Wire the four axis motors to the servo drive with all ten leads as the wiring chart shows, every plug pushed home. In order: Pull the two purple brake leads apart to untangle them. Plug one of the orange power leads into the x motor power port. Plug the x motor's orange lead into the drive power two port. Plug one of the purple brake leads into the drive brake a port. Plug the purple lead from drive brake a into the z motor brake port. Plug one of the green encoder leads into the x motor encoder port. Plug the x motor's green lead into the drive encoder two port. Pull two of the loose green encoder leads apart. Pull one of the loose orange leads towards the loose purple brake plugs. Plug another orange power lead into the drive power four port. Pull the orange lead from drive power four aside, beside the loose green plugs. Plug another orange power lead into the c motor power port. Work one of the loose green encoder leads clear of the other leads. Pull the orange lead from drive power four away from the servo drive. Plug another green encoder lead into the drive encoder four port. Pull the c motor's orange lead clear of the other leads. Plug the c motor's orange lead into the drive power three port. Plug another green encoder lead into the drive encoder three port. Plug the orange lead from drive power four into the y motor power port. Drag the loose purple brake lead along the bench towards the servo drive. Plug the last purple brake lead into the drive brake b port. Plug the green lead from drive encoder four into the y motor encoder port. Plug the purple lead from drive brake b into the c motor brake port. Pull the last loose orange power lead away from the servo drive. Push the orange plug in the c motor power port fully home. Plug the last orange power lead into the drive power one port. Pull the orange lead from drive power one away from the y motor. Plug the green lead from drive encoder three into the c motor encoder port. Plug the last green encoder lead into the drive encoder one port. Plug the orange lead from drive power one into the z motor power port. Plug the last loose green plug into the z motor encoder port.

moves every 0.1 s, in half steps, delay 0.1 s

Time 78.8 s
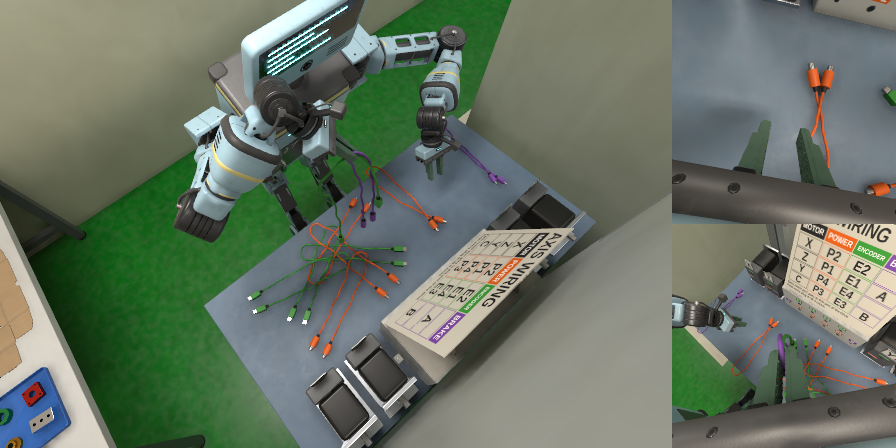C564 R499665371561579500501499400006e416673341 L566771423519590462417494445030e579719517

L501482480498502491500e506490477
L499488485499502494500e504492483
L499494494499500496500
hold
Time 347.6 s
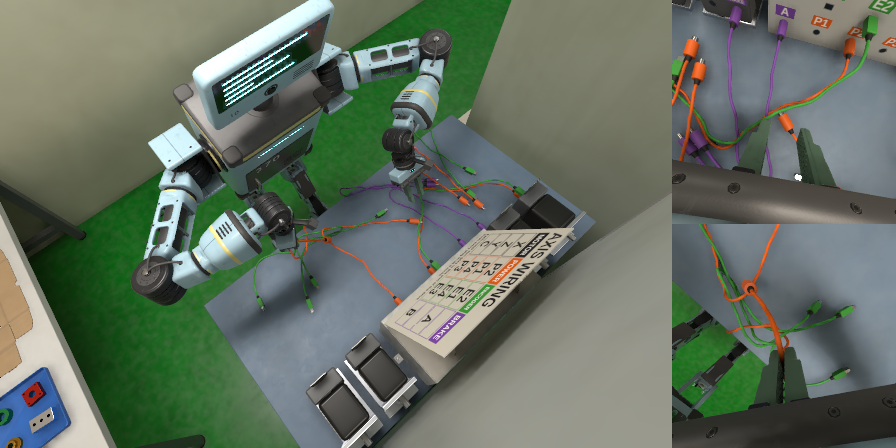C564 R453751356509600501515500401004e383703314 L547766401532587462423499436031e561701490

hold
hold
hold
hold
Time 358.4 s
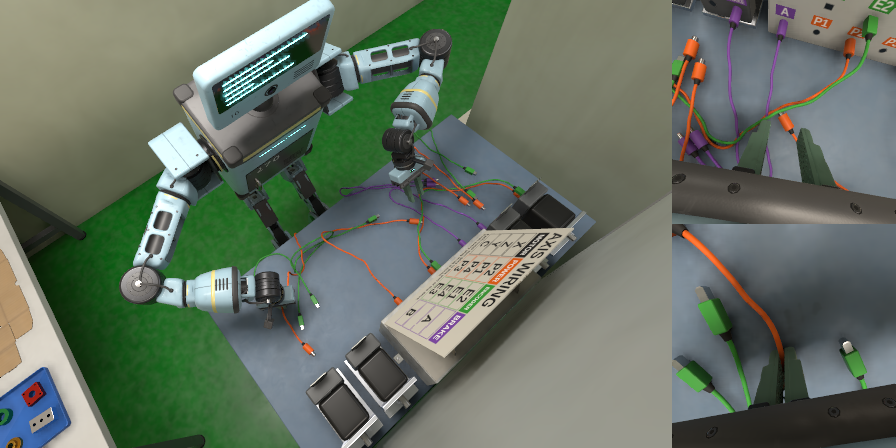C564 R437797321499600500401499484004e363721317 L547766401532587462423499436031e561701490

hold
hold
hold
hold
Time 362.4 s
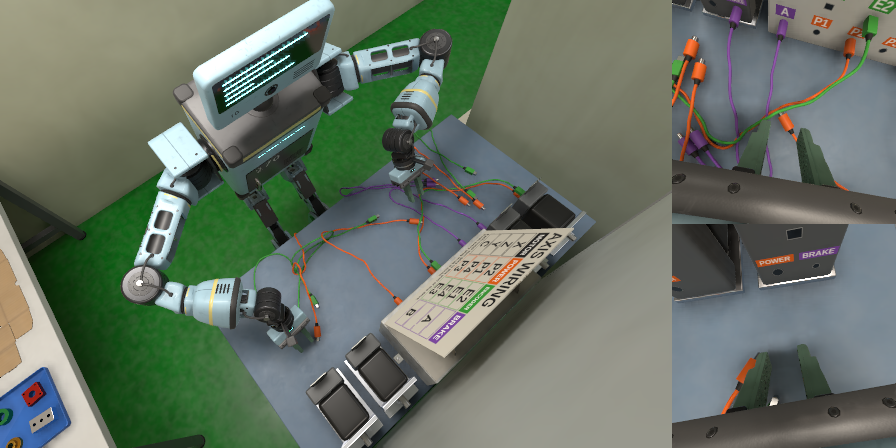C564 R458788289536587465430500428031e365719316 L547766401532587462423499436031e561701490

hold
hold
hold
hold
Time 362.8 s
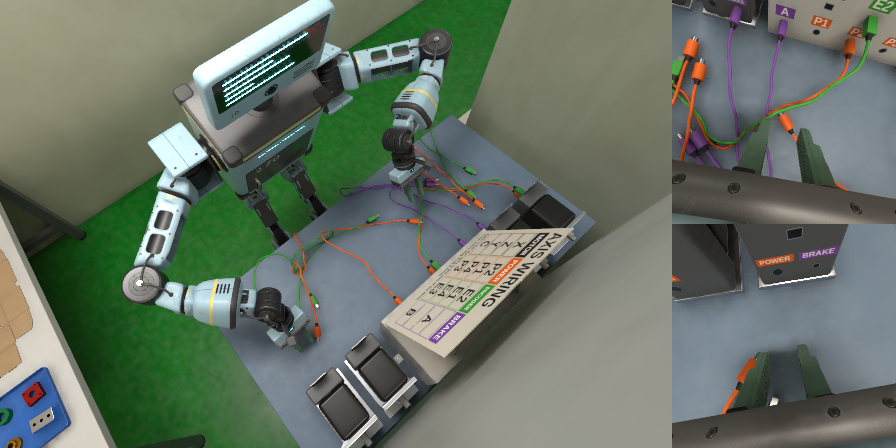C564 R459788289535587465430500428031e365719316 L547766401532587462423499436031e561701490

hold
hold
hold
hold
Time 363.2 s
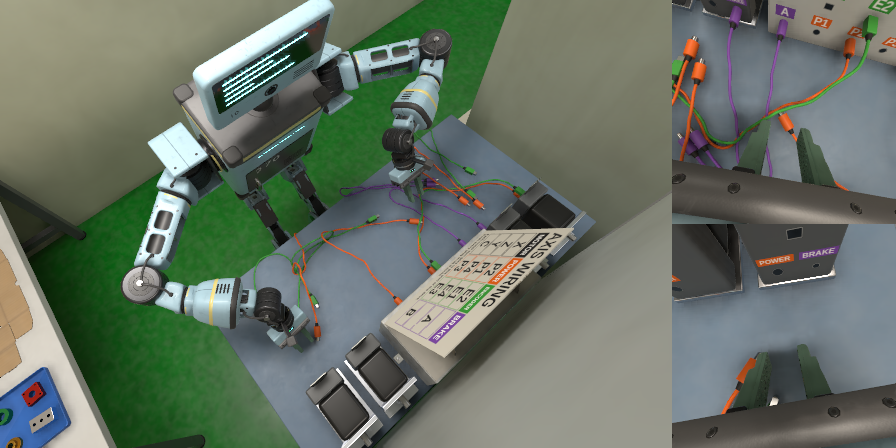C564 R459788289535587465430500428031e365719316 L547766401532587462423499436031e561701490

hold
hold
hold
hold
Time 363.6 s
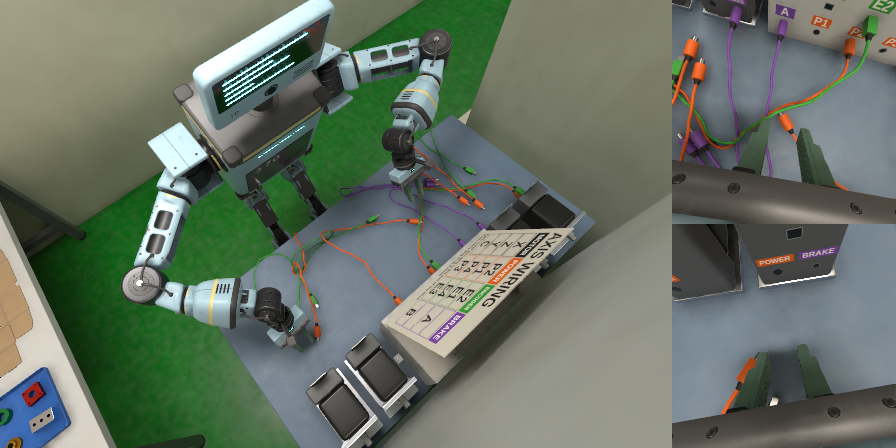C564 R459788289535587465430500428031e365719316 L547766401532587462423499436031e561701490

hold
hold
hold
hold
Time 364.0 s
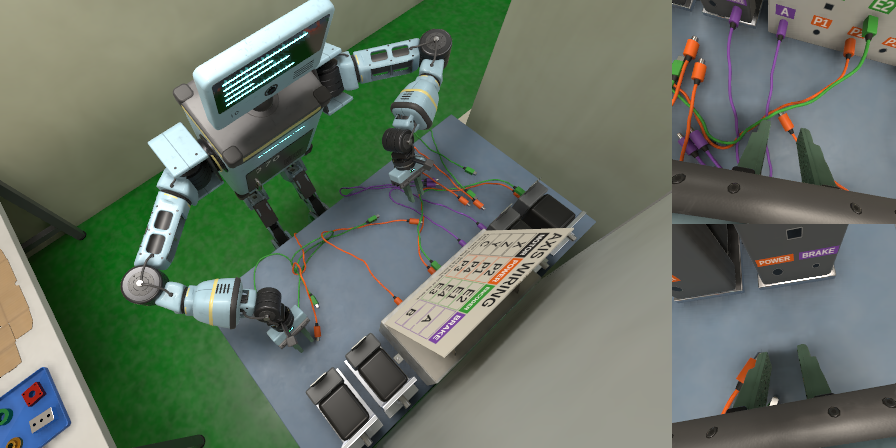C564 R458788289535587465430500428031e365719316 L547766401532587462423499436031e561701490

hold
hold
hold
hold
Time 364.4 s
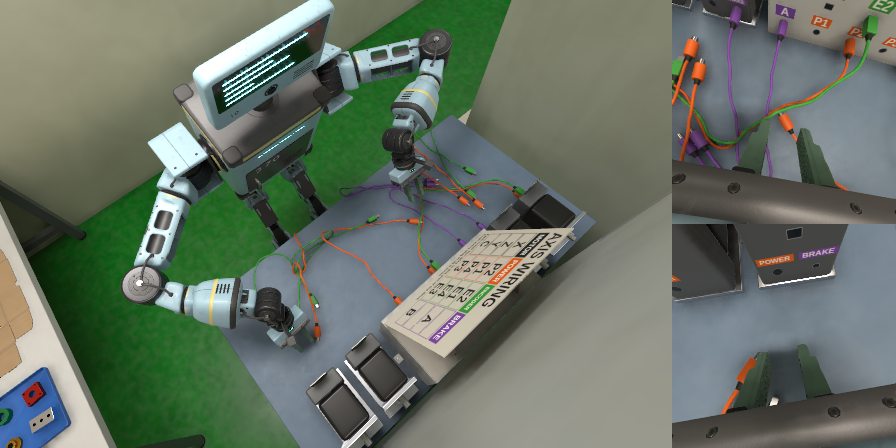C564 R458788289535587465430500428031e365719316 L547766401532587462423499436031e561701490

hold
R503498505503508503500
R506494508505516505500
R511490513509528506500
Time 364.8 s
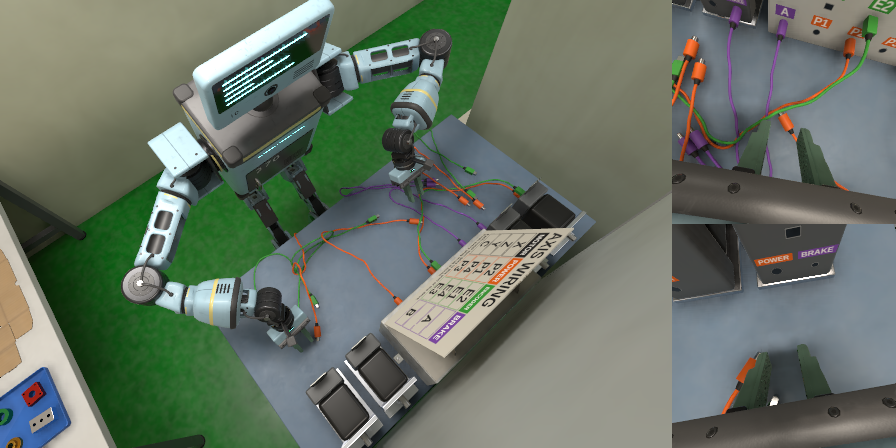C564 R459788290533588465427500431031e367719316 L547766401532587462423499436031e561701490

R514488518514538510500e554490491
R514490518516544510500
R512494517518546511500
R511496521520548509500
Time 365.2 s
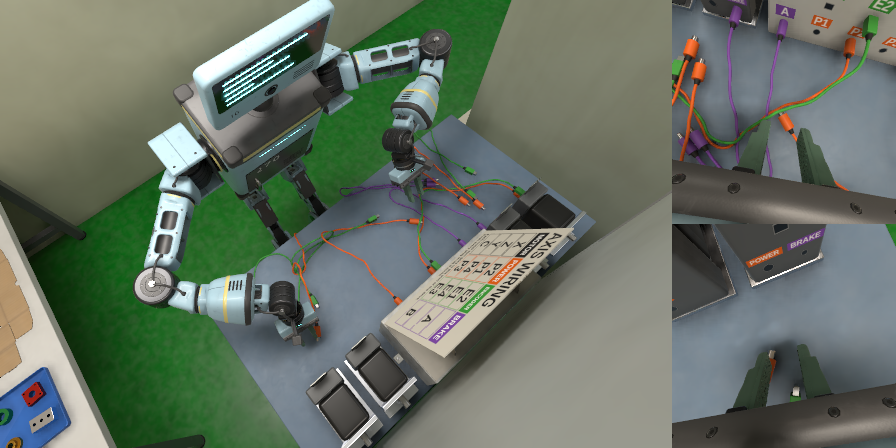C564 R461786293519592466413500451031e375718315 L547766401532587462423499436031e561701490

R515496522519546507500
R517502523517540506500
R517508523514530503500
R513510515508518500500
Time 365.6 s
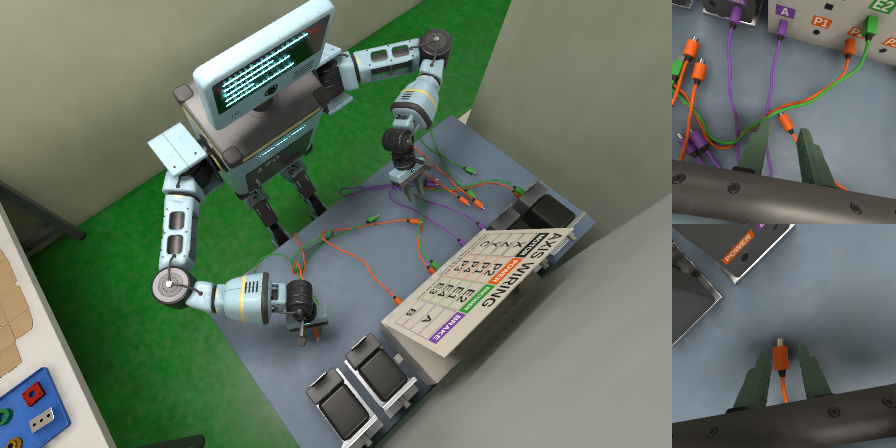C564 R464785298503597476401499483031e386719314 L547766401532587462423500436031e561701490

R505510505
R501508502500502500500
hold
hold
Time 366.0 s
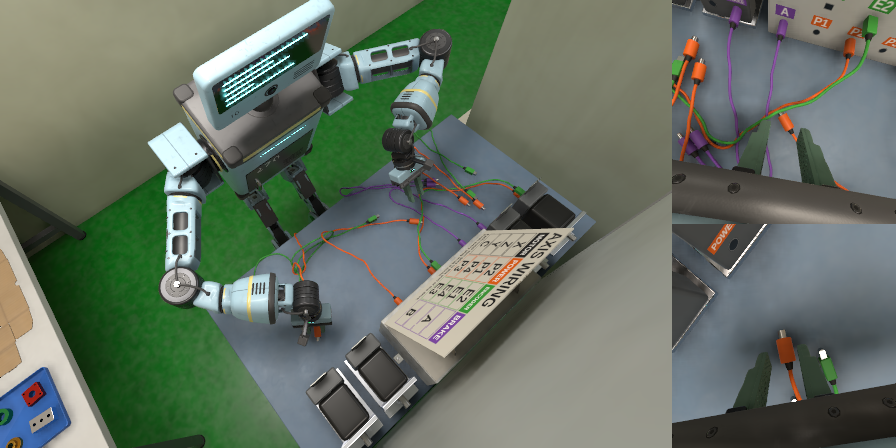C564 R466787300501598479400499492031e389720315 L547766401532587462423499436031e561701490

hold
R498508500e500496500
R498516501500498500500
R500524502
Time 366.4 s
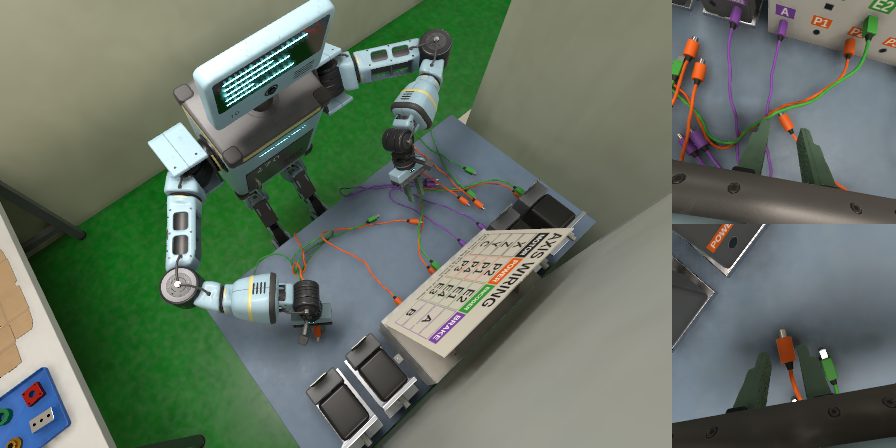C564 R466789300501598479400499491031e389720315 L547766401532587462423499436031e561701490

R499532504502498500500
R499532504
R500528502500498500500
R500522502
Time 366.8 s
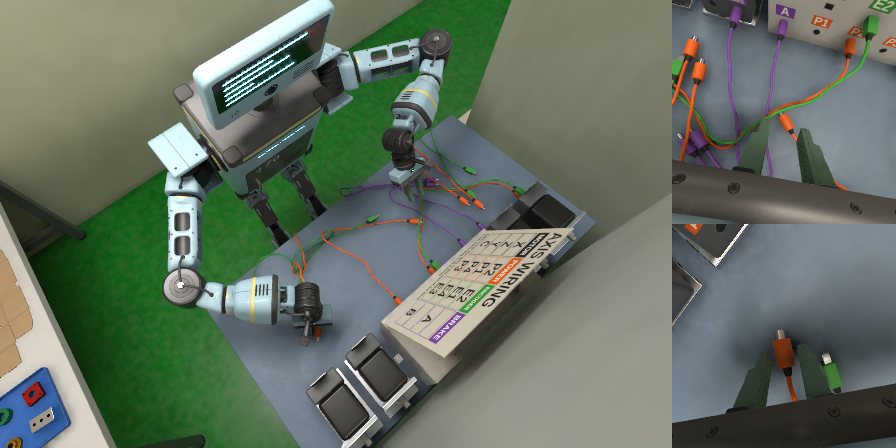C564 R466794301501598480400499490031e389723315 L547766401532587462423499436031e561701490

R500512500
R502504500
hold
hold
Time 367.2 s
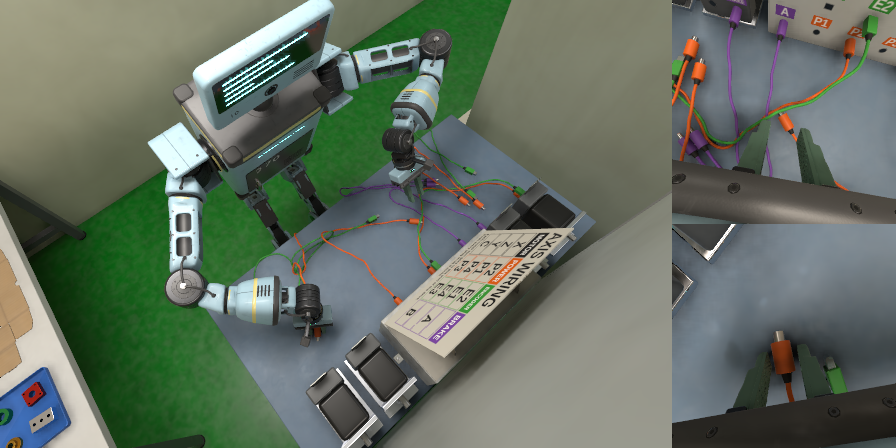C564 R466797301501598480401499489031e390724315 L547766401532587462423499436031e561701490

R500500500500500500469
hold
hold
hold
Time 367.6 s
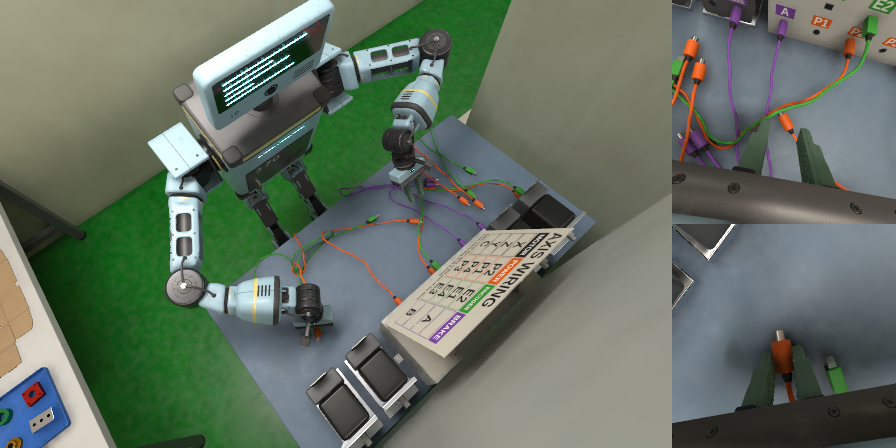C564 R466797301501598480401499490020e390724315 L547766401532587462423499436031e561701490

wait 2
R499496504
R498488508
R499470506498496500500
R498456501496492499500
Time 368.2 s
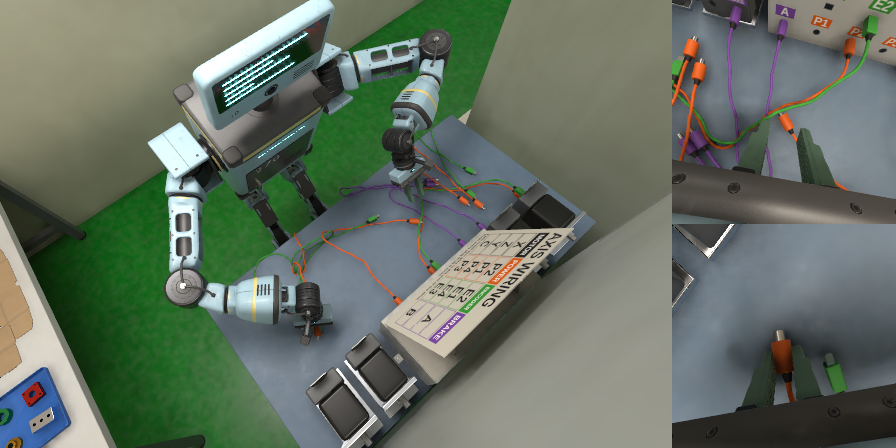C564 R466795302501598480401499489019e389723315 L547766401532587462423499436031e561701490

R496452483488480497500e479470495
R495458464483466496500
R496470456477456494500
R497484452476452490500
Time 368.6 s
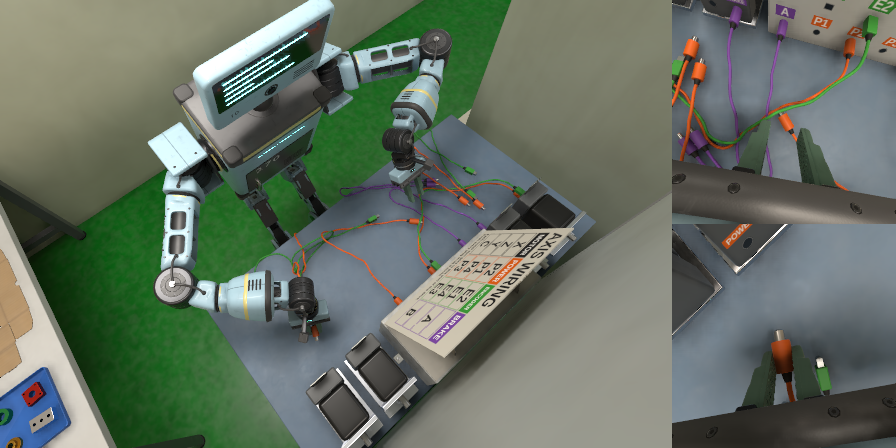C564 R465786297509595471405500470019e383718314 L547766401532587462423499436031e561701490

R500500449476452488500
R501514445479456486500
R507526446484468490500e479510503
R512530451491482494500e502508500
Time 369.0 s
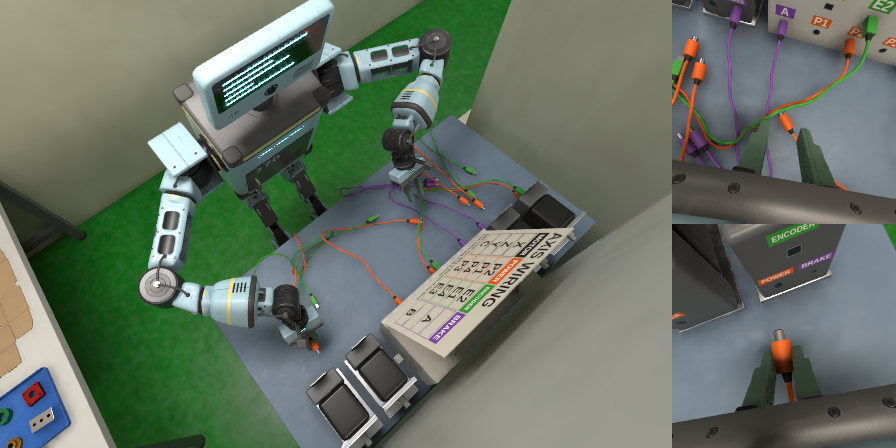C564 R465787286529588462420500440019e375720315 L547766401532587462423499436031e561701490

R516524467497492497500
R513516482
R506504491
hold
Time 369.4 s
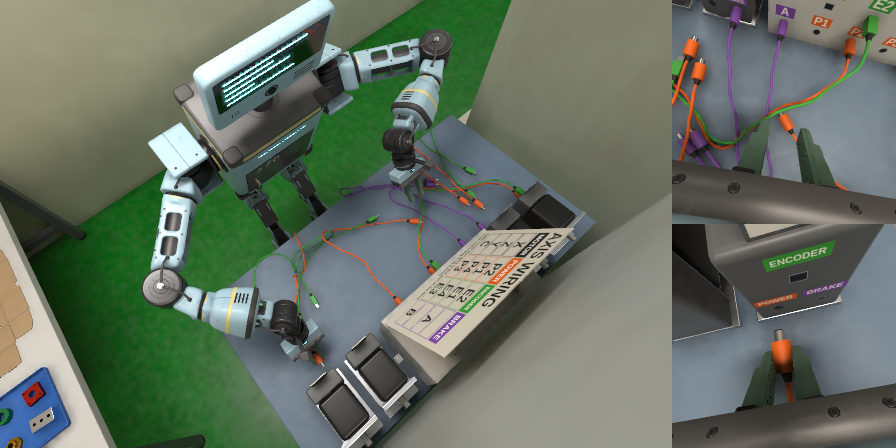C564 R468792279532586462424500435019e377721315 L547766401532587462423499436031e561701490

R500500500
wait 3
R500500498
R501500494
R504500491
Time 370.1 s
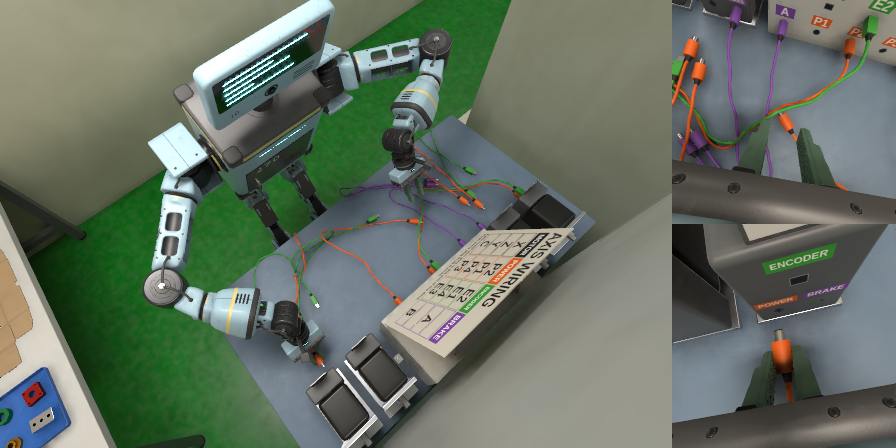C564 R468792279532586462424500436019e378721315 L547766401532587462423499436031e561701490

R504498491500498500500
R503498488
R503498488
R504500491501500502500
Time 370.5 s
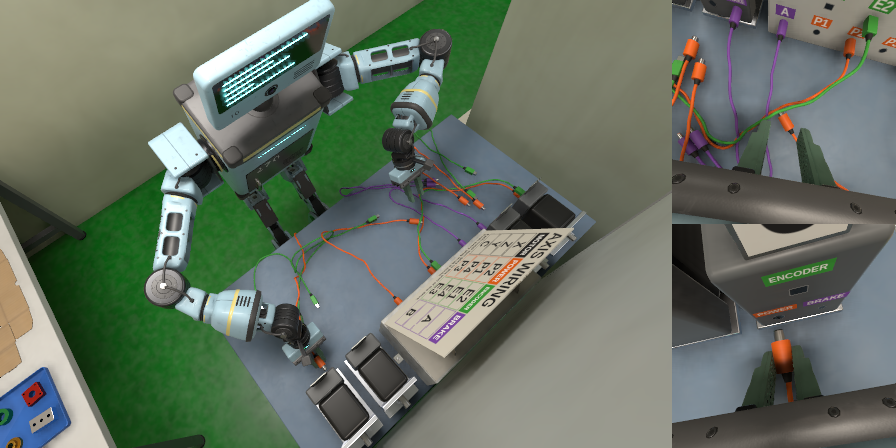C564 R469791277533586462424500435019e379721315 L547766401532587462423499436031e561701490

R504500491
R507498489
R507500489
R508500492
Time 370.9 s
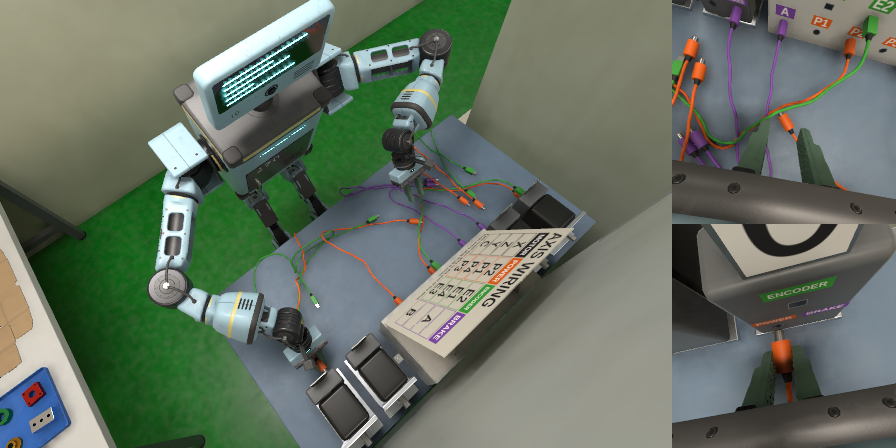C564 R470791275532587462424500435019e381721315 L547766401532587462423499436031e561701490

R508500492
R508500492
R509502488
R511502488499500498500
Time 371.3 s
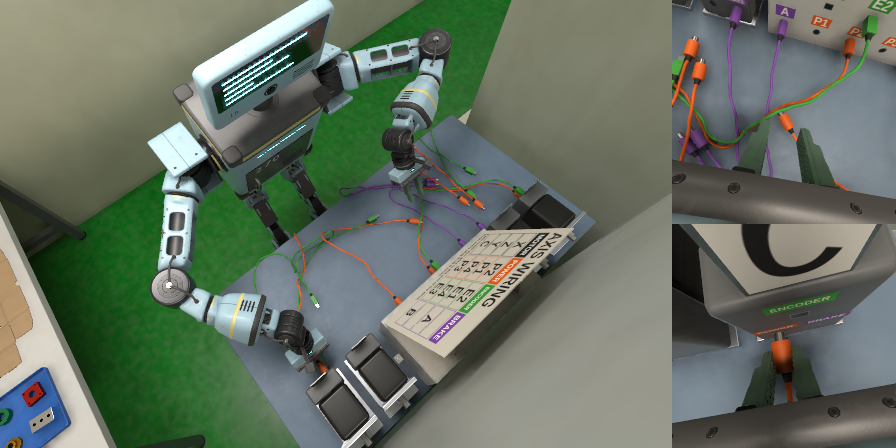C564 R471791273531587463424500435019e383722315 L547766401532587462423499436031e561701490

R512502486
R512502484
R514502483497500497500
R514502483
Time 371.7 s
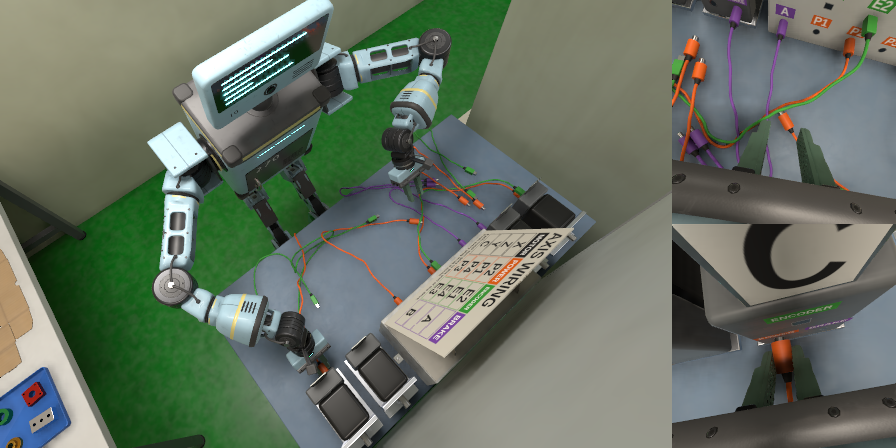C564 R472791272532587463424500435019e384722315 L547766401532587461423499436031e561701490

hold
hold
hold
hold
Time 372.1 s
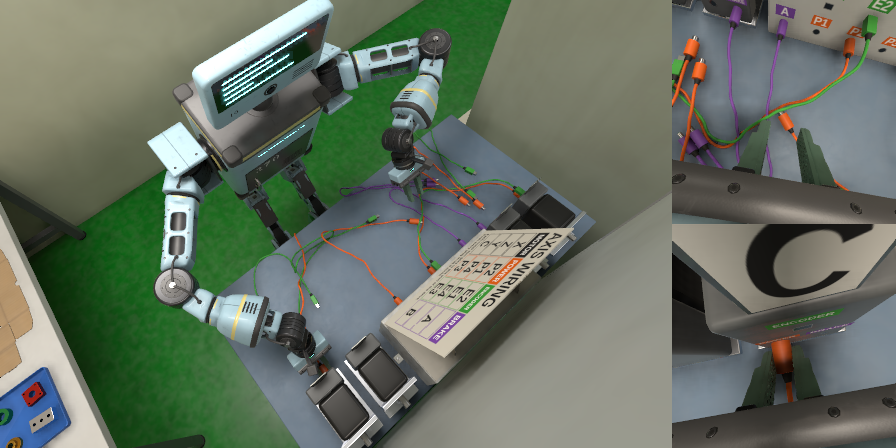C564 R473791272532587462424500435019e384722315 L547766401532587461423499436031e561701490

R508500492 L488504491502506500484
R505500495499500498512 L468504486504512501500e502488476
R502500499 L444506478505522503500e500486457
R498500501 L421508470505530503500e502488443
